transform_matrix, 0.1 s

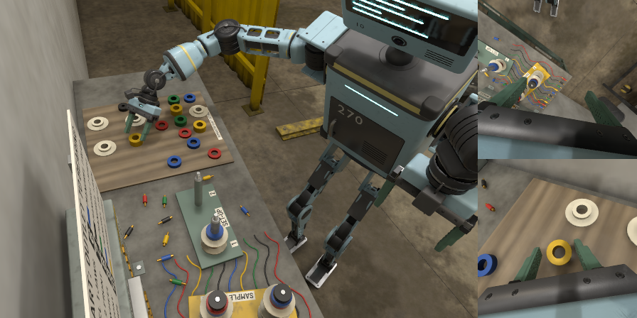R 579 -595 872, 62 19 -76, 29 -96 0, 62. L 506 268 1259, 0 0 -100, 0 100 0, 110. Base. Camera 985 259 1755, -51 -44 -74, -72 69 9
right matrix: 0.730 0.289 0.620 0.579 0.218 -0.957 0.190 -0.595 0.648 -0.003 -0.762 0.872; gripper: 0.062
left matrix: -1.000 0.001 0.002 0.506 0.001 1.000 -0.002 0.268 -0.002 -0.002 -1.000 1.259; gripper: 0.110
base: 0.000 0.000 0.000

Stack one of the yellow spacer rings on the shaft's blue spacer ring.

right matrix: 0.729 0.290 0.620 0.579 0.219 -0.957 0.190 -0.594 0.648 -0.003 -0.761 0.853
